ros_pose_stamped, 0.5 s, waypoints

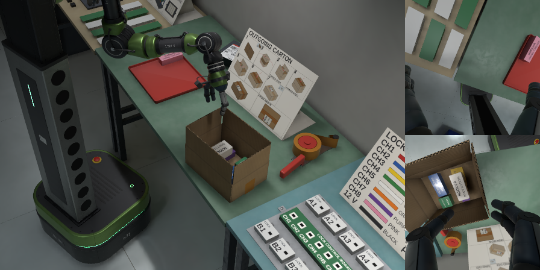R 204 -614 254, -1 0 -100, 35 94 0, 68, tips 0 -43 146, 12 42 147, -12 41 147. L 442 242 198, 21 -13 -97, 1 -99 14, 126, tips 0 103 127, 12 -102 129, -12 -103 129. Base. Camera -947 -1543 1513, 55 47 -69, 66 -75 1
right_pose: {position: {x: 0.2044, y: -0.6139, z: 0.2539}, orientation: {x: -0.178, y: -0.984, z: 0.001, w: 0.006}}
right_gripper: {position: 0.0676}
right_thumb: {thumb_x: 0.0000, thumb_y: -0.0430, thumb_z: 0.1458}
right_index: {index_x: 0.0115, index_y: 0.0420, index_z: 0.1467}
right_middle: {middle_x: -0.0115, middle_y: 0.0415, middle_z: 0.1466}
left_pose: {position: {x: 0.4419, y: 0.2423, z: 0.1976}, orientation: {x: 0.992, y: 0.014, z: 0.104, w: 0.068}}
left_gripper: {position: 0.1261}
left_thumb: {thumb_x: 0.0000, thumb_y: 0.1030, thumb_z: 0.1270}
left_index: {index_x: 0.0115, index_y: -0.1021, index_z: 0.1289}
left_middle: {middle_x: -0.0115, middle_y: -0.1026, middle_z: 0.1286}
base: {forward: 0.0000, left: 0.0000, turn_left: 0.000}

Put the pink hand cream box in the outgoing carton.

right_pose: {position: {x: 0.3031, y: -0.4465, z: 0.2523}, orientation: {x: -0.493, y: -0.866, z: 0.014, w: -0.086}}
right_gripper: {position: 0.0683}
right_thumb: {thumb_x: 0.0000, thumb_y: -0.0429, thumb_z: 0.1459}
right_index: {index_x: 0.0115, index_y: 0.0423, index_z: 0.1467}
right_middle: {middle_x: -0.0115, middle_y: 0.0425, middle_z: 0.1466}
left_pose: {position: {x: 0.4421, y: 0.2424, z: 0.1975}, orientation: {x: 0.992, y: 0.014, z: 0.104, w: 0.069}}
left_thumb: {thumb_x: 0.0000, thumb_y: 0.1031, thumb_z: 0.1271}
left_index: {index_x: 0.0115, index_y: -0.1024, index_z: 0.1287}
left_middle: {middle_x: -0.0115, middle_y: -0.1029, middle_z: 0.1288}
base: {forward: 0.0000, left: 0.0001, turn_left: 0.000}
